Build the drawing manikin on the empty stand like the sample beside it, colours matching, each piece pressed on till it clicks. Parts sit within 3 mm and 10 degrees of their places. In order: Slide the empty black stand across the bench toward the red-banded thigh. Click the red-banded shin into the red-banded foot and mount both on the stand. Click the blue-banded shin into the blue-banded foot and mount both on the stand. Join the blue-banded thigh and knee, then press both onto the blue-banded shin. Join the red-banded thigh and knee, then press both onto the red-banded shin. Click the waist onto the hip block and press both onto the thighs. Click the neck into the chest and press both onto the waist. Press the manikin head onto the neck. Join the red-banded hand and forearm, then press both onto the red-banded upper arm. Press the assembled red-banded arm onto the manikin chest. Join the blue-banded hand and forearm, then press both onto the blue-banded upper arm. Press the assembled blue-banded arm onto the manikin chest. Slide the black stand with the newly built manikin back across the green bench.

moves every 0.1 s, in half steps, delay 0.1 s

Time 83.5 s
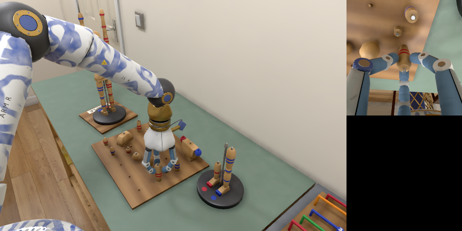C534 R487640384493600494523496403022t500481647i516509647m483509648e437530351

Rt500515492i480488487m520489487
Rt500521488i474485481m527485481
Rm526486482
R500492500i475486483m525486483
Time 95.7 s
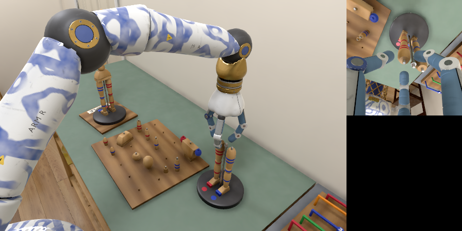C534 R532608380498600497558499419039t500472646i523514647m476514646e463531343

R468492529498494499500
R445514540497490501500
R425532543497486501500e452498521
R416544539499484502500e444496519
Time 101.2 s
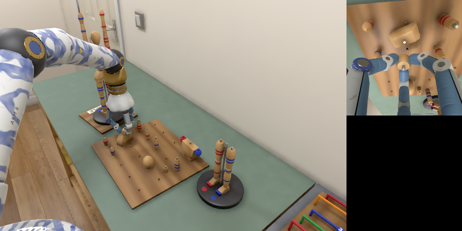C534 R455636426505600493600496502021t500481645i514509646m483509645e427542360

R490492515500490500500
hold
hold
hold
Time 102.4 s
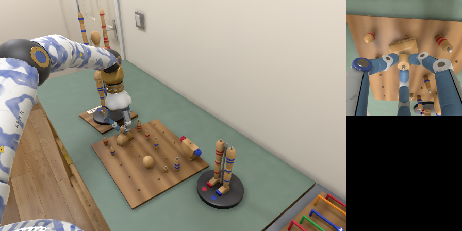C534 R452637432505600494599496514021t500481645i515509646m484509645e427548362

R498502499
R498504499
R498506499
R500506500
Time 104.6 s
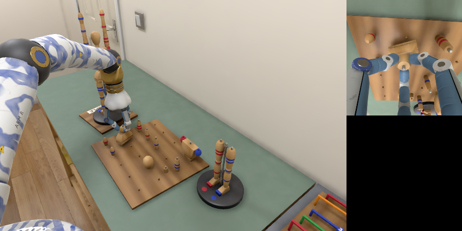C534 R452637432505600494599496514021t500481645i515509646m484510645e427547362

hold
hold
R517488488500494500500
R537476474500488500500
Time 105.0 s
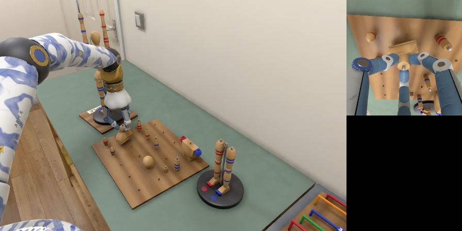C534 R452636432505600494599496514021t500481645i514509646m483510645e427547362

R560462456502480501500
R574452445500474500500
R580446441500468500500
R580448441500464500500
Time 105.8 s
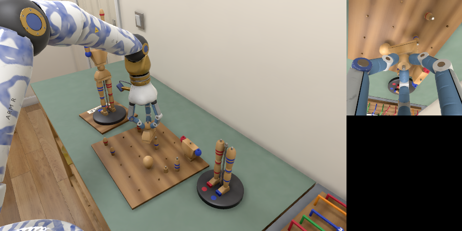C534 R478620413507600498588495548021t500481645i514509646m483510645e439525347

R569456449500462500500
R569456449500464500500
R569456449500464500500
R569456449500464500500
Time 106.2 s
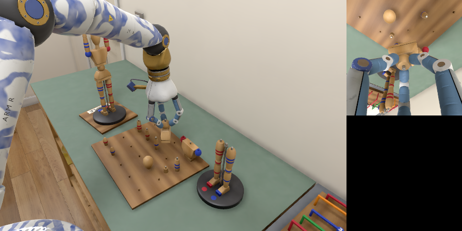C534 R494610402507600501569494572021t500481645i514509646m483510645e446519338

R570454448500462500500e527484467
R573452447500462500500e527486469
R577450444500464500500
R581452444500464500500
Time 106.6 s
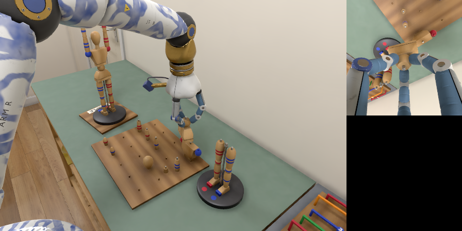C534 R509600391507600503547494588021t500481645i514509646m483510645e452515331

R588458443500466500500
R588466447500468500500
R575478457500476500500
R555488469500484500500
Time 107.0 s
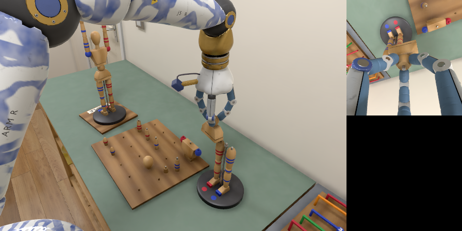C534 R527591379506600506524493597021t500481645i514509646m483510645e461515325

R529494485500492500500
hold
R502500501
hold
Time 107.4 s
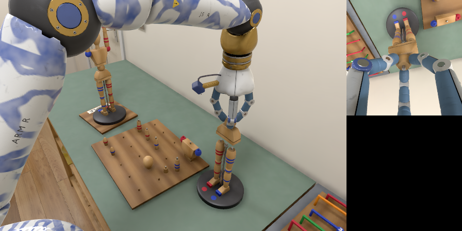C534 R535590375505600506516493598021t500481645i514509646m483510645e466517324

R501502498
R498510499
R497518501
R496520503
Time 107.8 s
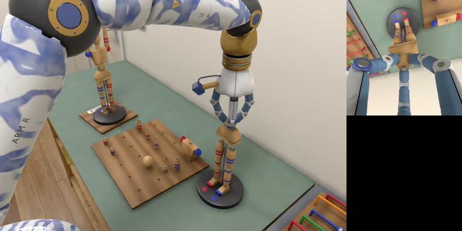C534 R535591375505600506516493598021t500481645i514509646m483510645e466517324

R499518502
R500510500
hold
hold
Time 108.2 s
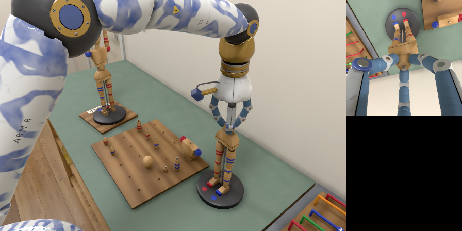C534 R534594376505600506516493598021t500481645i514509646m483510645e467517325

R498500499
R498504499
R500506500
R500506500
R500506500
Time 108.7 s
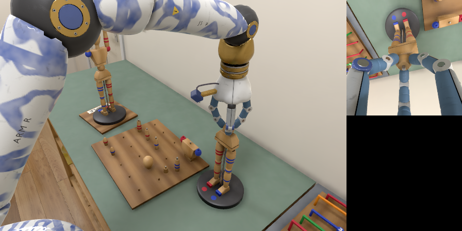C534 R534595376505600506516493598021t500481645i514509646m483510645e466517325

R500506500
R500506500
hold
hold
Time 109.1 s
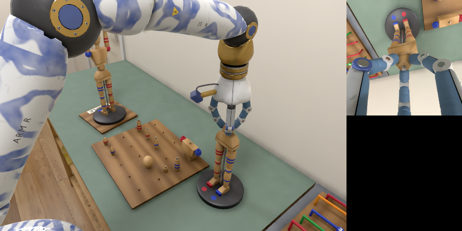C534 R534595376505600506516493598021t500481645i514509646m483510645e466517325

R501498498
R501486498
R500472500m524487485
R500464500
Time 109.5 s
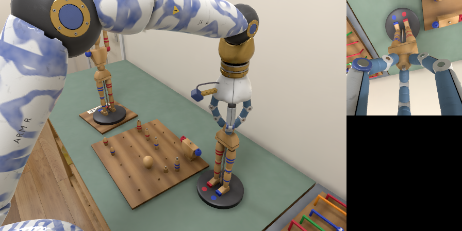C534 R534594376505600506516493598021t500481645i514509646m483510645e466517325

R498474499
R500490500
hold
hold
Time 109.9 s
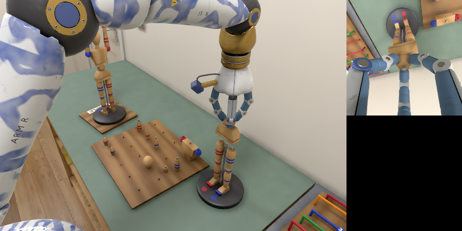C534 R534589376505600506516493598021t500481645i514509646m483510645e466517324

hold
R500510500498498499500
R500520500
R500522500498498499500
R500518500
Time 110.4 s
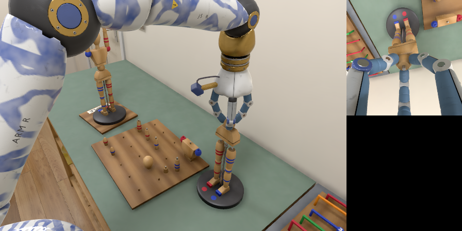C534 R534592376505600505515494599021t500481645i514509646m483510645e466517325

R500512500
hold
hold
hold
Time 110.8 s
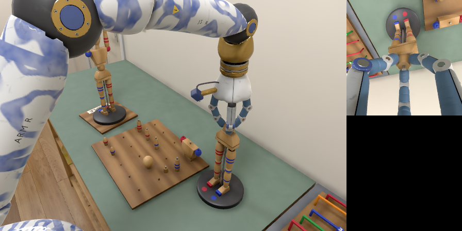C534 R534594376506600505515494599021t500481645i514509646m483510645e466518325

R498500499
R498502499
R498504499
R500506500
R500506500
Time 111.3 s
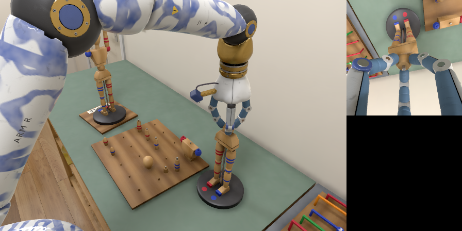C534 R534595376506600505515494599021t500481645i514509646m483510645e466517325

R500506500
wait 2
R500498500
R500488500
R500472500
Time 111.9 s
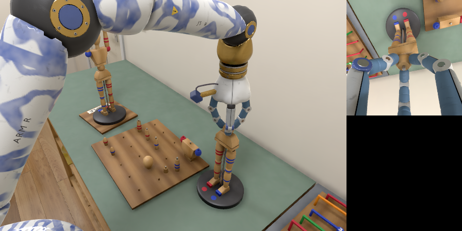C534 R534595376506600505515494599021t500481645i514509646m483510645e466517325

R500462500
R500472500
hold
hold
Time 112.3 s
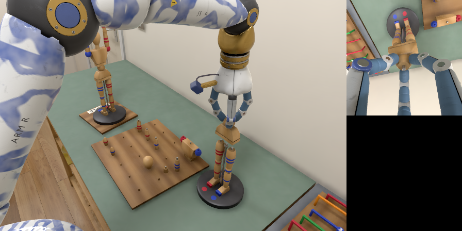C534 R534589376506600505515494599021t500481645i514509646m483510645e466517324

hold
R500510500
R500520500
R500522500
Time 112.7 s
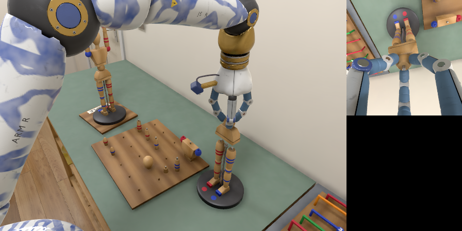C534 R534590376506600505515494599021t500481645i514509646m483510645e466517325

R500518500
R500512500
hold
hold
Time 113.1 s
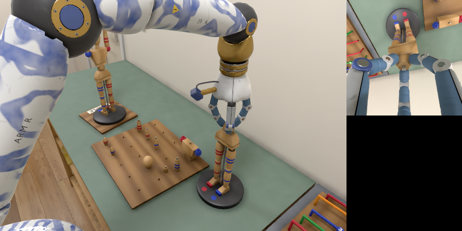C534 R534594376506600505515494599021t500481645i514509646m483510645e466518325

Rt500519490i476484483m524488486
hold
R500500500
R500502500
R500506500
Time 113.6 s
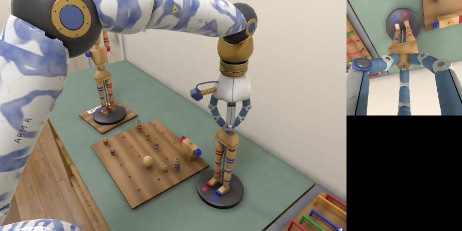C534 R534594376506600505515494599021t500481645i515509646m484510645e466518325

R500506500
R500506500
R501504498
hold
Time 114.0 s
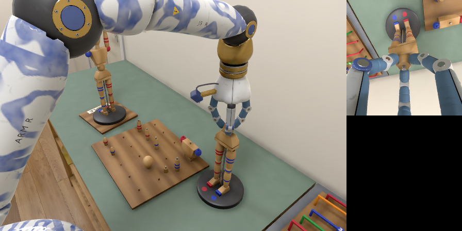C534 R534595376506600505515494599021t500481645i515509646m484510645e467518325

R500500500
hold
hold
hold
R500512500
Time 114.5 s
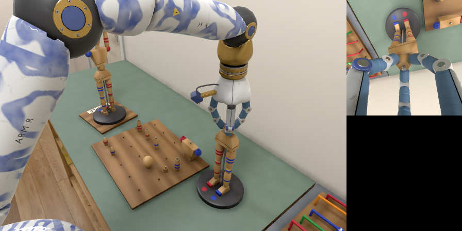C534 R534596376506600505515494599021t500481645i515509646m484510645e467518325

R498522499
R499524497
R498524499
R500524500t500518491i475485483m524485485
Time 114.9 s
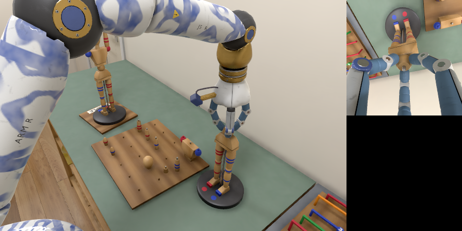C534 R534597376506600505515494599021t500482645i515509646m483510645e467518325

hold
hold
R500510500
R500500500
R500494500
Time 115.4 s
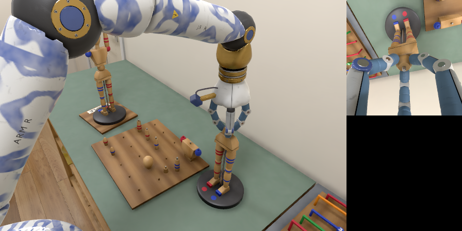C534 R534597376506600505515494599021t500482645i514509646m483510645e467518325

R498492499
hold
hold
Rt500510496i487492493m513493494
Rt500501500i500500501m501500500
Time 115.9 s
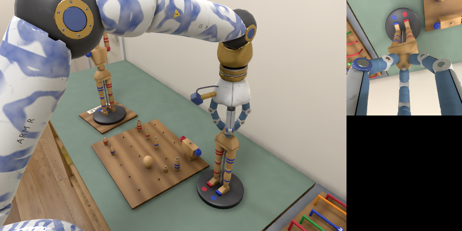C534 R534597376506600505515494599021t500481645i514509646m483510645e467518325

Rt500499500i501501500m499500500
Rt500498499i501501499m499501499
Rt500498499i501501499m499501499
Rt500497500i502501500m498501500
Rt500495501i507504501m495502501
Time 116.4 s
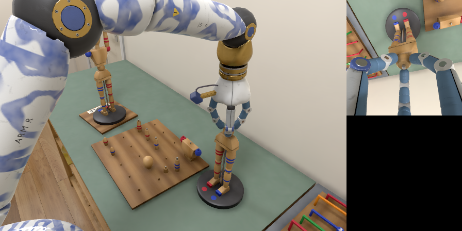C534 R534596376506600505515494599025t500479645i516510646m482511645e467518325

Rt500495501
hold
Ri503501500m498501500
R500488500
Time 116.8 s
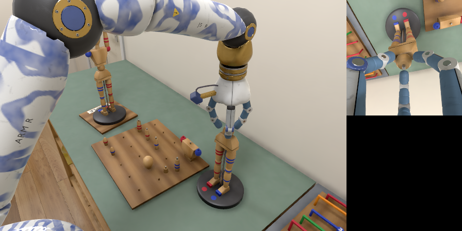C534 R534596376506600505515494599036t500474646i522513647m477513646e467518325

R500468500t500499500e495498502
R496460503500496500500e490496502
R489472508500492500500
R473498518500486500500
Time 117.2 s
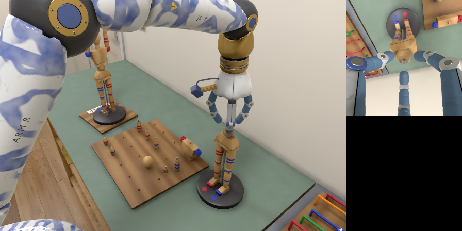C534 R534591376506600505514494599038t500473646i523514647m476513646e466517325

R455526527500478500500
R443552530500472500500
R442572527498466499500
R445582522498462499500
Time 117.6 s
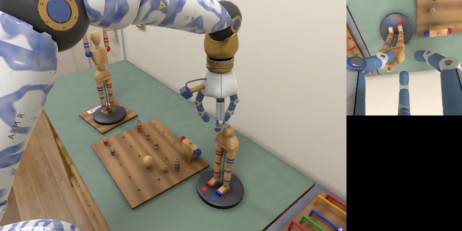C534 R526596381505600506500494600039t500473646i523514647m476513646e462516326

R446582518501462498500
R446578518501462498500
R444574519501462498500
R441574520500464500500
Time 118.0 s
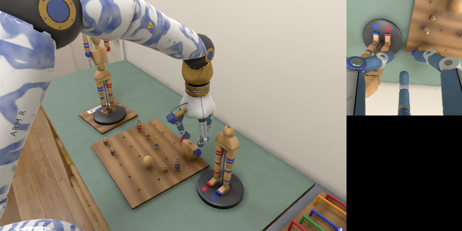C534 R514613385505600506472495596039t500473646i524514647m476513646e460516328

R441574520500464500500
R441578520500462500500
R441582520501464498500
R445578517501470498500
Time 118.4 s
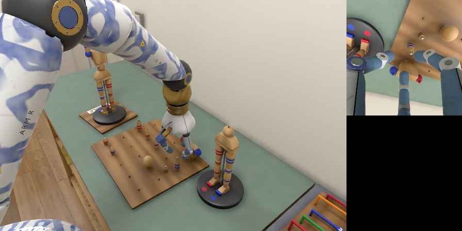C534 R502628389503600507448496585039t500473646i524514647m476513646e460519332

R456562512500478500500
R472540506500486500500
R487518503
hold
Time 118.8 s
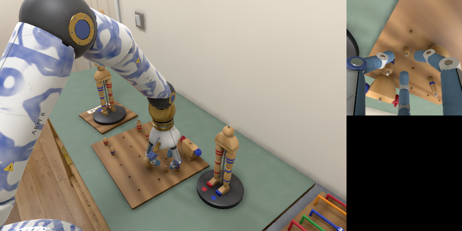C534 R493642392503600508434496575039t500473646i524514647m476513646e461523337

R500498500
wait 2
R502502501t500502500i498499500m502499500
R501508503t500504500i496498500m504498500
R501518503
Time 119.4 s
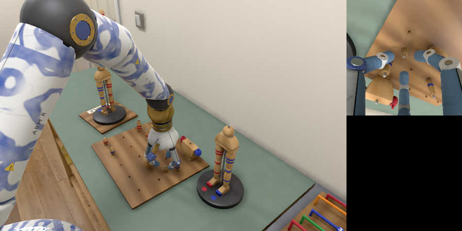C534 R492642393503600508434496575038t500473646i523513647m476513646e461524337

R500526500t500504500i496498500m504498500
R500528500t500504500i497498500m503498500
R500524500t500504499i493496497m506497498
R500518500t500501500i499499500m501500500
